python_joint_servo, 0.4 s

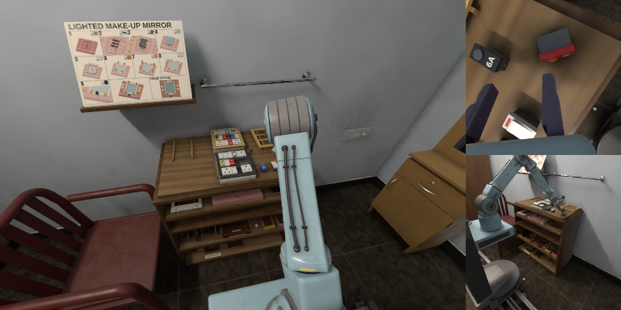R joints 1 41 -23 105 -53 5 -92, 630 -229 853, 44 -43 -79, -77 -64 -8, 56. Torso joints 438. Base. Head -11 40. Camera 24 169 1436, 76 -14 -64, -19 -98 0
arm.servo_j([0.010, 0.713, -0.401, 1.832, -0.931, 0.092, -1.614])
arm.gripper.move(0.056)
torso.move(0.438)
base.move(0.000, 0.000, 0.000)
head.move(-0.186, 0.694)

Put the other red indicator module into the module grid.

arm.servo_j([-0.176, 0.855, -0.790, 1.893, -0.741, -0.272, -1.618])
head.move(-0.189, 0.694)
